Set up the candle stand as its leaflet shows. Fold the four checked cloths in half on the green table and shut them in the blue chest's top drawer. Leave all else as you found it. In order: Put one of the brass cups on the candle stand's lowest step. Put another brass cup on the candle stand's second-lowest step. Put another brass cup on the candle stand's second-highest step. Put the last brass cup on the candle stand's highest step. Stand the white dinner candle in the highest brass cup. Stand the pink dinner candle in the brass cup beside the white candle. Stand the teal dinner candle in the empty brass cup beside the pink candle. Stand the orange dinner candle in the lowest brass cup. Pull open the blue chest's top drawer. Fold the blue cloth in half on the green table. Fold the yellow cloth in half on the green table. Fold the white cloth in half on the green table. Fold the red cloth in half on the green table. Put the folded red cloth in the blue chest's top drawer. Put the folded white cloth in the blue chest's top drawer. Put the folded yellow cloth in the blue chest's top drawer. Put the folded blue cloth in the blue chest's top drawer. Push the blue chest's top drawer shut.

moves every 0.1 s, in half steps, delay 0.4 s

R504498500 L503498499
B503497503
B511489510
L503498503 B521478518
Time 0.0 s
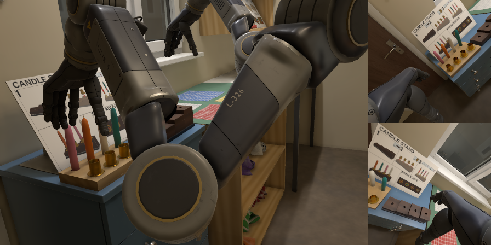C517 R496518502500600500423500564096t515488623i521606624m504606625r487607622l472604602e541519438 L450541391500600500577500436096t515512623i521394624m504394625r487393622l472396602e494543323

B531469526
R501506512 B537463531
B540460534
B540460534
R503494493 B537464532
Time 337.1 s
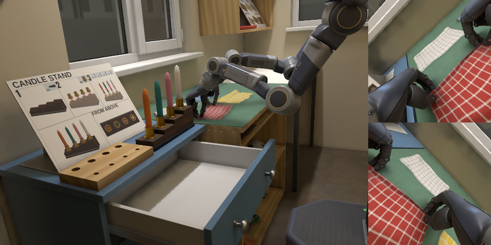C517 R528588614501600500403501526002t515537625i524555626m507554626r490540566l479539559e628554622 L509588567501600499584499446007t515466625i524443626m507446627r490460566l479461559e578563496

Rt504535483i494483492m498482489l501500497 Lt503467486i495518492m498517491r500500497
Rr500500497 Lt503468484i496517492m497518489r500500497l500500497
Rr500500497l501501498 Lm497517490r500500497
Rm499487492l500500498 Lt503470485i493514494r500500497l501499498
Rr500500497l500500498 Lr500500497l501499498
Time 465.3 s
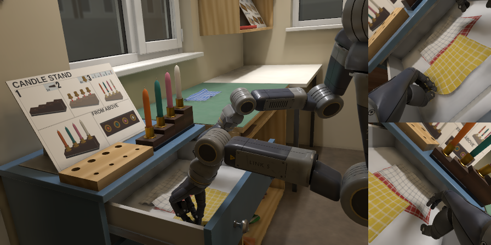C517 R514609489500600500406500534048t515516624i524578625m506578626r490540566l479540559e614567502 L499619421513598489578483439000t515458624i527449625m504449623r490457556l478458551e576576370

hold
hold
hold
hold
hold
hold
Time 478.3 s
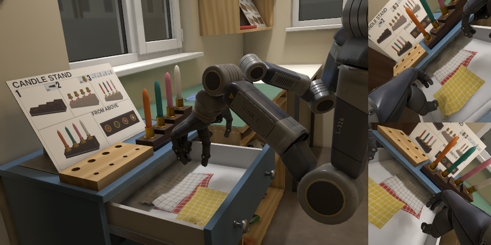C517 R522584487501600499406501534040t515519625i524574625m506574625r490540566l479540559e613564507 L501581433505600496579494439040t515481624i524426625m506426626r490460566l479461560e557573369

R516484494 L510486507502500501500
R508492497 L505492502
hold
hold
hold
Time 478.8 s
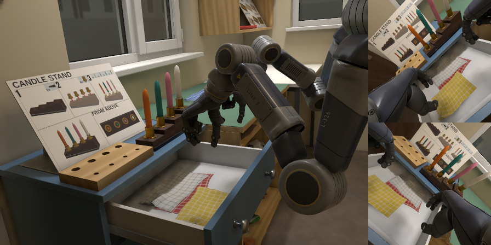C517 R533571484503600499406503534040t515519625i524574625m506574625r490540566l479540559e612563509 L508571439503600497579496439040t515481624i524426625m506426626r490460566l479461560e551570372

B500499500
B501495500
B503488500
B504482499
B505477499
B506471499
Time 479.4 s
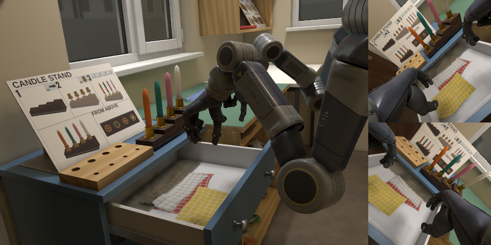C517 R533570484503600499406503534040t515519625i524574625m506574625r490540566l479540559e612562509 L509570440503600498579497439040t515481624i524426625m506426626r490460566l479461560e551570372

B507465499
B508461499
B509456499
B510451498
B511447498
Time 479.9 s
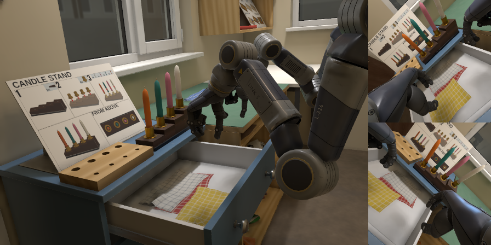C517 R537570497503600499406503535040t515519625i524574625m506574625r490540566l479540559e615562520 L512570453503600498579497439040t515481624i524426625m506426626r490460566l479461560e553570383

B512444498
B512440498
B513437498
B514434498
B514433497
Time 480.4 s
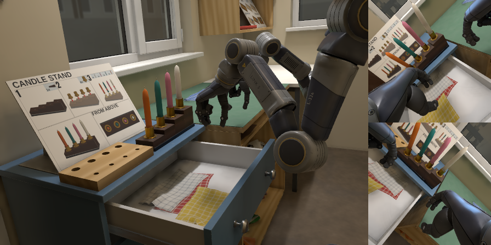C517 R544570523503600499406503535040t515519625i524574625m506574625r490540566l479540559e622562545 L519570480503600498578497438040t515481624i524426625m506426626r490460566l479461560e560570408

L502500501 B514431497
B514430498
B515429498
B515430498
B515430498
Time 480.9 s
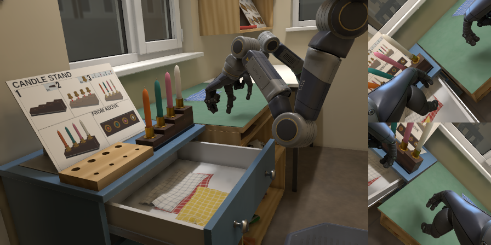C517 R554570560503600499407503536040t515519625i524574625m506574625r490540566l479540559e632562580 L529570516503600498578497437040t515481624i524426625m506426626r490460566l479461560e569570444

B514431498
B514433497
B513435497
B513437498
B512440498
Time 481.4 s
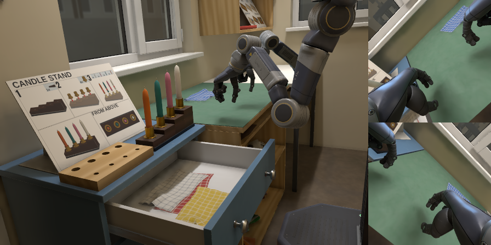C517 R566570599503600499407503537040t515519625i524574625m506574625r490540566l479540559e644562618 L540570556503600498577497437040t515481624i524426625m506426626r490460566l479461560e579570483

B512444498
B511447498
B510451499
B509456499
B508461499
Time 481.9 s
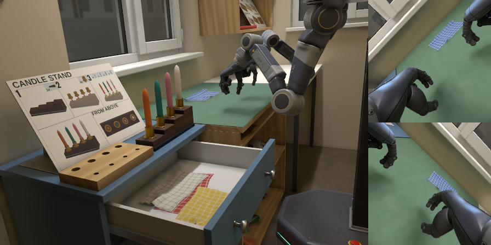C517 R577570634503600499407503538040t515519625i524574625m506574625r490540566l479540559e655562653 L551570591503600498577497436040t515481624i524426625m506426626r490460566l479461560e589570518

B507466499
B506472499
B505478499
B504483499
B502488499
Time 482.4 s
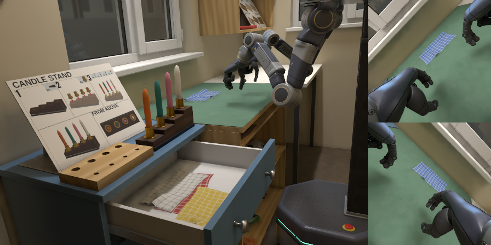C517 R584570657503600499408503538040t515519625i524574625m506574625r490540566l479540559e663562679 L558570614502600498576497436040t515481624i524426625m506426626r490460566l479461560e597570544

hold
hold
hold
hold
hold
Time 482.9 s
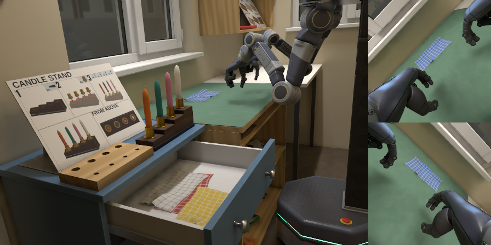C517 R588570669503600499408503538040t515519625i524574625m506574625r490540566l479540559e667562690 L561570626503600498576497435040t515481624i524426625m506426626r490460566l479461560e600570556

hold
hold
hold
R495500502 L495500502
R484500506 L485500509
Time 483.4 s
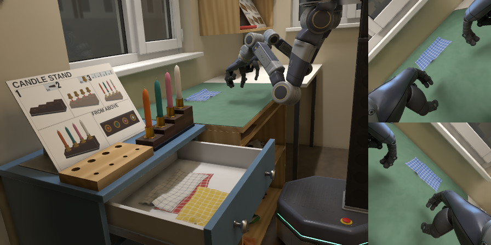C517 R588570669503600499408503538040t515519625i524574625m506574625r490540566l479540559e667562690 L561570626503600498576497435040t515481624i524426625m506426626r490460566l479461560e600570556

R469502515 L473502517500498500500
R457504523 L459504524
R446506529 L448506530500498500500
R438506532498500499500 L444506534500498500500
R436506531e461470520 L441506535500496500500
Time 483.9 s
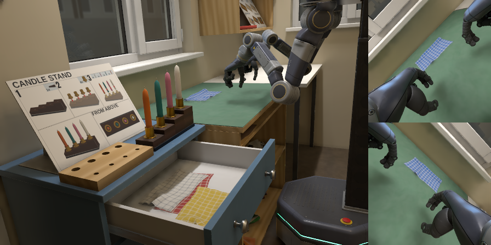C517 R586570670503600499408503539040t515519625i524574625m506574625r490540566l479540559e666562691 L560570627503600498576497435040t515481624i524426625m506426626r490460566l479461560e599570557

R438506532500498500500 L441506535501496498500
R437506534 L441506535
R437506534500500500500 L441506535500498500500
R437506534 L439506534
R435506533500500500500 L441506535500496500500
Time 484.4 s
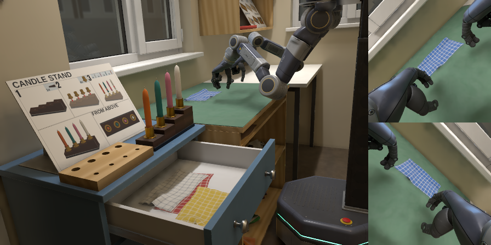C517 R569572678505600498408505538040t515519625i524574625m506574625r490540566l479540559e657556695 L543573637504600497578495438040t515481624i524426625m506426626r490460566l479461560e588564561

R435506533 L442506533
R438506532 L442506533500496500500e467460529
R438508532500500500500 L441508535
R437510534 L439510534
R439514534e452460490 L442516533
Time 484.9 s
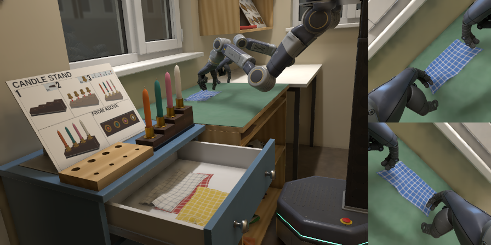C517 R550575688506600497408507538040t515519625i524574625m506574625r490540566l479540559e646548697 L526575647506600496580493440040t515481624i524426625m506426626r490460566l479461560e579556569

R442520532 L442518532501498503500
R448520530 L450518528
R456518525 L457518523
R470512518 L470514513
R485508509 L485506509
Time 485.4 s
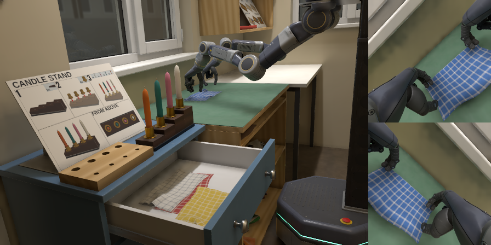C517 R533578697507600497408508537040t515519625i524574625m506574625r490540566l479540559e633538695 L509578656506600496580492441040t515481624i524426625m506426626r490460566l479461560e571544579

R494502504 L497502503
hold
L501498498500500500500
L501498498
hold
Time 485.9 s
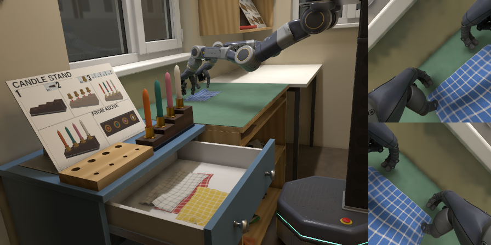C517 R523582702507600497408507537040t515519625i524574625m506574625r490540566l479540559e623531689 L500582662506600496581493441040t515481624i524426625m506426626r490460566l479461560e569535587

hold
R503502499 L502502496
R503506499 L501504498
R503508499 L501508498
R503510499 L500510500
R503512499 L503514499
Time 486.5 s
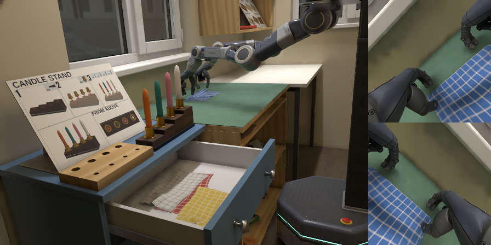C517 R523582702506600497408507537040t515519625i524574625m506574625r490540566l479540559e623531689 L500582662506600496581493441040t515481624i524426625m506426626r490460566l479461560e569535588

R502512501 L503512499
R502512501 L501512498
R503512499 L501510498
R503508499 L503508499
R503504499 L503506499
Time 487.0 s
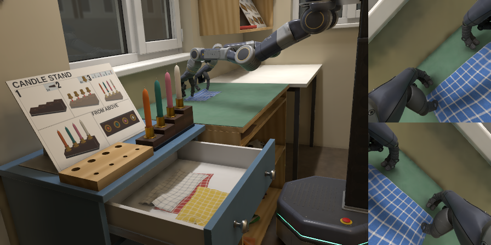C517 R523585703506600497408507537040t515519625i524574625m506574625r490540566l479540559e623532688 L500585662506600496581493441040t515481624i524426625m506426626r490460566l479461560e569535588

L503502499
hold
hold
R505502498t500506500i500496500m500495500 L503502497t500494500i500505500m500505500
R505502498502500501500 L506502496501500503500
